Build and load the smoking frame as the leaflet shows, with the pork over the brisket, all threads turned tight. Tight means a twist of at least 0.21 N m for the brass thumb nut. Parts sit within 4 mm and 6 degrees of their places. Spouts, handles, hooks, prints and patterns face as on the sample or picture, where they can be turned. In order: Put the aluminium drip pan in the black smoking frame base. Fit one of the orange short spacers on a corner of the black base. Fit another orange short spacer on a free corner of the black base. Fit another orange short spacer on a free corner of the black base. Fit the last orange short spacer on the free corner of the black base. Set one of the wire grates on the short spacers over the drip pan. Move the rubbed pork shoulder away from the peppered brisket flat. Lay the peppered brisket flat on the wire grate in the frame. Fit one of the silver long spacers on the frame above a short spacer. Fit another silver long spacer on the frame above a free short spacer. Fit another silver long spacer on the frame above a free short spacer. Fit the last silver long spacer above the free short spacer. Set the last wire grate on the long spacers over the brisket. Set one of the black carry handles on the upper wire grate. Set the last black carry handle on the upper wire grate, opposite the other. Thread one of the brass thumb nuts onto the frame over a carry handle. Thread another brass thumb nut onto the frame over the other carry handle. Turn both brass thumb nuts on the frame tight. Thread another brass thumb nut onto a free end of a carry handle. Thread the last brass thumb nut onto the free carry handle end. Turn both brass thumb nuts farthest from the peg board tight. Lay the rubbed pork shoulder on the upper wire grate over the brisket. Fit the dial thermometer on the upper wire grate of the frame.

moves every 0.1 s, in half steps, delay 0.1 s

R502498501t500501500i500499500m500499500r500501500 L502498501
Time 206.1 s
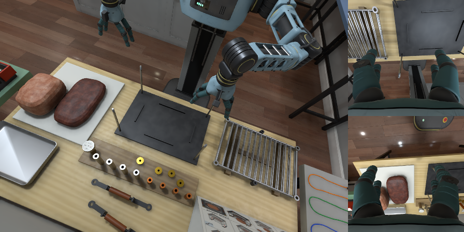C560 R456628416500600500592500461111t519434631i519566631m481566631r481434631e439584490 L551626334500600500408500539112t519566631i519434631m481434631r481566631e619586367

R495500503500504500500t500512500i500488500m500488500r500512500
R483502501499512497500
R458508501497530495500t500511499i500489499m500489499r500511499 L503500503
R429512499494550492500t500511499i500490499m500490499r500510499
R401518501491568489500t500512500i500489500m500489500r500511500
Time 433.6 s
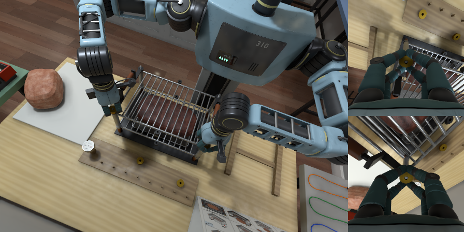C560 R465636329500600500520500402000t520496630i519506631m481507631r481494631e451586404 L547636300501600499403501523000t520506630i519492630m481494630r481506630e622587286

R501500503500664500500 L502498501500662500500
R501498503500664500500 L502498501500662500500
R501500503500664500500 L502498501500662500500
R501500503500664500500 L502498501500662500500
R501500503500666500500 L502498501502660501500
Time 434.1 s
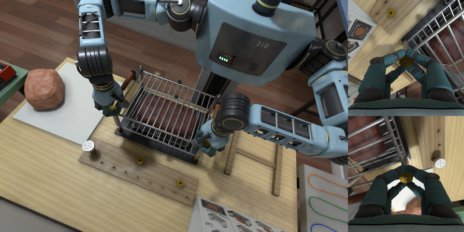C560 R465636329501600500423500436000t520496630i519506631m481506631r481495631e451586405 L547636300501600499473501596000t519507630i519492630m481494630r481506630e622586286

R501498503502666501500 L502498501500660500500i501510495m501508496r501487493
R501498503502666501500 L502498501500662500500
R503500503502664501500 L502498501500662500500i501511495m501509496r500490495
R503500503500664500500 L502498501500662500500t499494497m500510495
R503498503500656500500 L502498501500654500500
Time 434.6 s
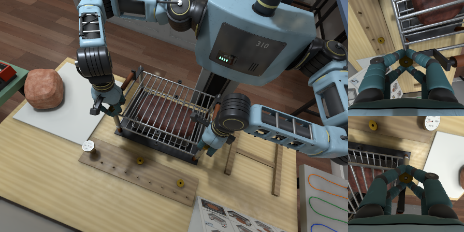C560 R465636329501600500407500537000t520494631i519504630m481507632r481497630e451586404 L547637300500600500570500571000t519506630i519492630m481495630r481507630e623585286

R503498503500618500500i500490495m500487494r500509496 L504498501500614500500
Ri500489494m500486493r500510495 L504498501500568500500
hold
hold
L504498501500504500500
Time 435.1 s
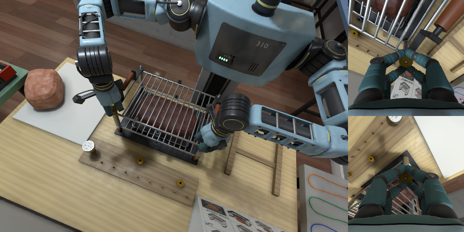C560 R465636329501600500445501584000t520494631i519504630m481507631r481497630e451586405 L547637300500600500598500519000t520505629i519492630m481495630r481507630e623585286

hold
hold
R503496503500498500500 L504496501500496500500t499495498r500489495
R503496503500492500500t499508496i500492495m500489494r500506496 L504496501500486500500t499497499i500507497m500507497r500492497
R503494503500468500500t499499498i500502498m500499497r500497499 L504496501500448500500t499504500i500500499m500498499r500500499
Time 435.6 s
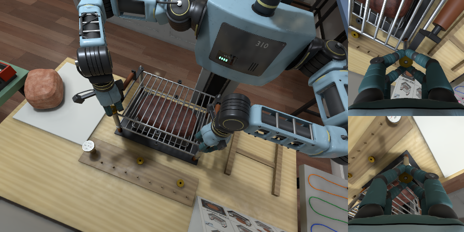C560 R465636329501600500445500584000t520494631i519504630m481507631r481497630e451586405 L547637300500600500598500519000t520505629i519492630m481495630r481507630e623585286

R501496503500444500500t499491500i500510501m500508500r500488501 L504496501500406500500t499510501i500493501m500490501r500508501
R503494503500424500500t499490500i500512501m500510500r500487501 L504496501500372500500t499511501i500491501m500489501r500510501
R503494503499414502500t499491501i500513502m500511501r500487501 L504496501499356502500t499510501i500489502m500489501r500512502
R504496501499410502500t499496500i500511501m500506501r500491501 L502498501499348502500t500504501i500489502m500494501r500511502
R502500501500408500500i500504500m500502500r500497500 L502500501499346502500i500495501m500498500r500505500
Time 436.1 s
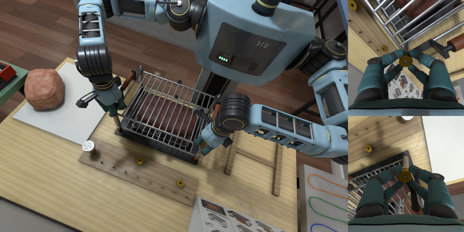C560 R465636330500600500414500551019t519483631i519518631m481517631r481482631e451586405 L547636300500600500558500581020t518518631i519483631m481482631r481517631e623585286

R500500500500408500500i500500499r500501500 L502500501500346500500t500499500i500499500r500501500
R501500503500408500500i500498500 L501498503500346500500i500502500m500501500r500498500
R501498503500408500500 L503498503500346500500
R504498501500408500500 L503498503500344500500
R502498501500408500500 L504500501498344499500
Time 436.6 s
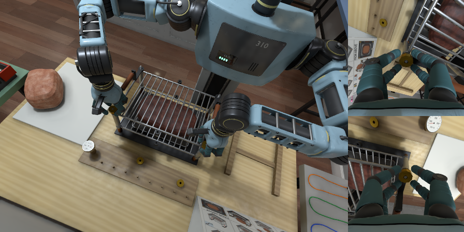C560 R464636330500600500400500498019t518482631i519518631m481517631r481483631e451586405 L547636300500600500471500596019t518517631i519483631m481483631r481517631e622586286

R502498501500408500500 L502500501498344499500
R502498501498408499500 L502500501498346499500
R502498501498408499500 L501500503500346500500
R502498501500408500500 L503498503499346502500
R504498501500408500500 L504498501499346502500
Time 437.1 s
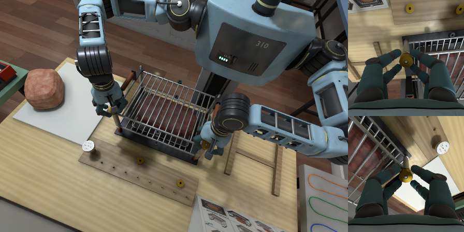C560 R464636329500600500419500441018t518482631i519517631m481517631r481483631e451586405 L547636300501600500403501526018t518517631i519483631m481483631r481517631e622587286

R504498501500408500500 L502498501498346499500
R504498501500408500500 L502500501500346500500
R501498503500408500500 L502500501500346500500
R501498503500408500500 L502500501500344500500
R502498501500408500500 L502498501500344500500
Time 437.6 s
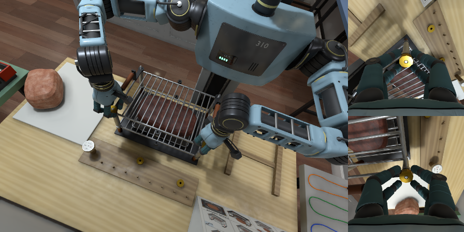C560 R464636329500600500467500406018t518482631i519517631m481517631r481483631e451587404 L547636300501600500427500432018t518517631i519483631m481483631r481517631e622588286

R502498501500406500500 L502498501500344500500
R502500501500406500500 L502500501500346500500
R502500501500410500500t500505500i500495500m500496500r500505500 L504500501500352500500t500495500i500505500m500505500r500494500
R504500501500430500500 L504500501500386500500
R504498501500452500500t500505500i500495500m500496500r500505500 L504498501500424500500t500495500i500505500m500505500r500494500
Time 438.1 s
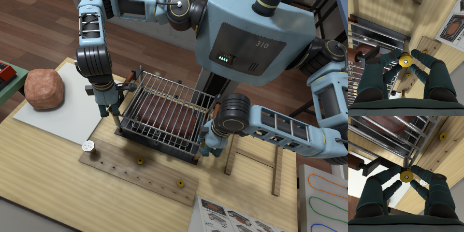C560 R464636329500600500527500404014t518485631i519515631m481516631r481485631e451587404 L547636300500600500519500402014t518515631i519485631m481485631r481515631e622590287

Rt500505500i500495500m500496500r500505500 L502498501500464500500t500495500i500505500m500505500r500494500
R502498501500492500500t500505500i500494500m500496500r500505500 L502498501500488500500t500495500i500505500m500505500r500494500
R502498501499504502500t500505500i500499499m500496500r500505500 L501500503500502500500t500495500i500506500m500505500r500494500
R501498503499510502500t500499500i500500499m500501500r500505500 L501500503500514500500t500495500i500506499m500506500
R502502501499524502500t500504498i500492497m500495498r500505498 L502502501500546500500t500496498i500507497m500506497r500493497
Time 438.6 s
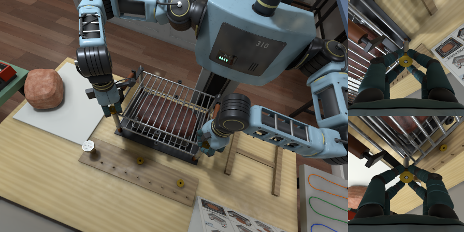C560 R464636329500600501540500408006t518490632i519512632m481512631r481491631e451587404 L547636300500600500540500408003t519509632i519490632m481491632r481509632e622590287

R502504501500538500500t500510495i500483493m500486494r500512494 L502504501500580500500t500490495i500516492m500515493r500483492
R502504501500552500500t500513494i500480491m500482491r500515491 L504504501500614500500t500484492i500524487m500523487r500475486
R502502501500564500500m500485493r500513493 L504502501500632500500t500484492i500525486m500524486r500474485
R501500503500570500500t500510495i500482490m500485492r500515491 L504502501500644500500t499487493m500522487
R501500503500574500500t500511495i500481490m500483492r500517491 L504502501500648500500
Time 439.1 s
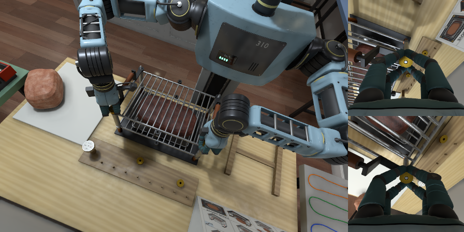C560 R465637329500600500513500401000t519494629i519507630m481507629r481495629e451587404 L547637300501600500482500402000t520502629i519491631m481497630r481507632e622589287

R501498503500574500500t500511494i500480489m500482490r500518490 L504502501500650500500m500519488r500473484
R501498503500574500500 L504500501500652500500
R501498503499576502500r500514491 L504500501500652500500
R501498503499574502500r500514491 L504500501500648500500
R501498503500566500500 L504500499499630502500
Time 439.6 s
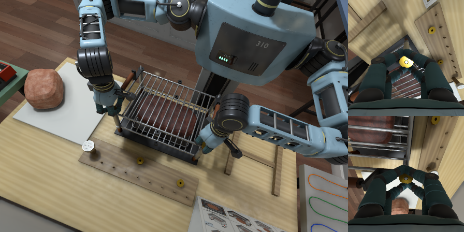C560 R465637329500600500466500406000t520495629i519501628m481506629r481499628e451587404 L547637300501600500409501460000t521500628i519491632m481501628r481509633e622588286

R501498503500554500500i500485491 L503498499499604502500m500514491
R502498501500536500500t499512494 L502498501500568500500t498491495
L502498501500538500500i500526485m500513492
hold
hold
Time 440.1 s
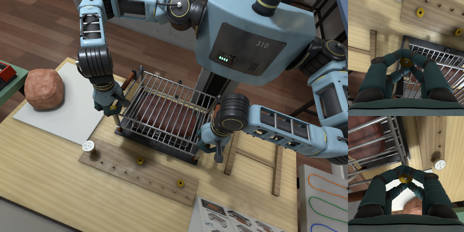C560 R465637330500600500442500419000t520494629i519500628m481506629r481499628e451587404 L547637300501600499401501513000t521498627i519490632m481503626r481511633e622587286

R502498501 Li500528484
hold
Rt499510495i500488493m500485492r500512493 L504498501500502500500t499494496
R502496501500486500500t500504499i500495498m500494498r500505498 L504496501500486500500t499500499i500520489m500505496r500477487
R502496501500468500500t500499500i500501500m500501500r500499500 L504496501500468500500t499513503i500504496m500489502r500495495
R502496501500466500500t500497500i500503500m500503500r500497500 L503496503500466500500t499522504i500490498m500477504r500509497
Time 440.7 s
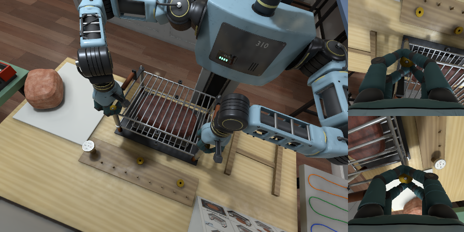C560 R464637329500600501446500416000t520494630i519501628m481507629r481497629e451587404 L547637300501600500400501509000t521500627i519492631m481502626r481510632e622587286

Rt500494500i500505500m500505500r500496499 L501496503t499524504i500485500m500475505r500512498
Rt499485501i500517501m500515501r500484501 Lt498520503i500484501m500475505r500512500
Rt499484501i500522502m500518501r500480502 Lt498509501i500493501m500487502
Rt499491501i500524502m500511501r500478502 Lt498501500i500498500m500497500r500502500
Ri500513502m500503501r500489502 Lt499497500
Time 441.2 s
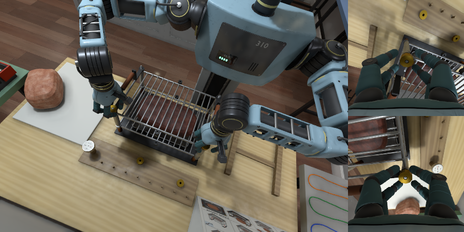C560 R464636329500600500455500411028t519478631i519522630m481523630r481479630e451587404 L547637300501600500400501498032t519525631i519477631m481476631r481522631e622587286

R504496501i500502501r500498501 L504498501t500497500i500501500m500502500
R502484501i500497500r500503500 L504486501
R504466501500498500500t500502500i500496500m500498500r500504500 L502472501t500498500i500503500m500503500r500498500
R509448492500480500500i500495500m500498500r500504500e496496482 L495460490t500496499i500506499m500506499r500494499
R518436483500458500500t500503499i500495499m500494499r500505499e496506469 L485454476t500498500i500502500m500502500r500499500
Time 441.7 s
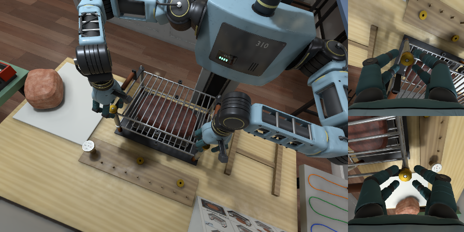C560 R465633329500600501456501410027t519479631i519522631m481521631r481478631e451587404 L547634299501600500400501498024t518521631i519480631m481479631r481520631e622586286

R525440470500432500500t500501500i500498500m500499500r500502500 L468462449500490500500t500495499i500507498m500507498r500494498
R532452460500412500500t500504499i500494498m500494498r500506498 L453478425500476500500t500501501i500499501m500499501r500501501
R536468455500400500500t500500501i500500501m500501501r500500501 L445504412499456502500i500498501m500498501r500502501
R539482452500394500500m500502501r500499501 L443528411499438502500m500497501
R539492452500392500500i500502501m500503501 L454562428497426501500t500501500i500498500
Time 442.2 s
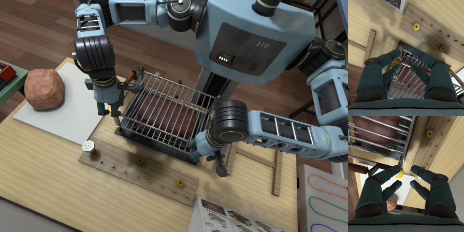C560 R470624322500600500509500400022t519481631i519519631m481518631r481481631e451591392 L539631287501600501402501481023t518520631i519481631m481481631r481519631e614584288

R541498453498392499500e507512435 L468592445497420501500
R541508453498392499500r500499500e506504443 L477616461497418501500
R541518453497392501500 L483628469497416501500
R541536453499392502500 L485630474497418501500
R539554452500392500500 L489624477497424501500
